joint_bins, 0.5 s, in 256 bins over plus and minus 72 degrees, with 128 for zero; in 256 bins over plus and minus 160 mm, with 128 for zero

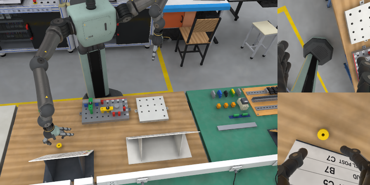R joints 91 40 -122 42 -68 25 1, 628 -504 103, 0 2 -100, -9 100 2, 63, tips 0 -41 145, 23 101 131, 0 40 146, -23 101 130. L joints 153 58 -135 127 -83 30 -76, 405 329 353, 0 0 -100, 72 -69 0, 126, tips 0 76 145, 23 -74 147, 0 -74 147, -23 -74 147. Torso joints 787. Base. Camera 1429 -395 1379, -55 33 -77, 47 88 4

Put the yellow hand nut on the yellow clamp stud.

120 122 125 114 133 135 125 92 128 131 128 128 126 130 128 122 128 128 126 129 128 128 128 128 128 128 128 255 128 128 128 128 128 128 128 128 128 128 128 128 128 128 128 128
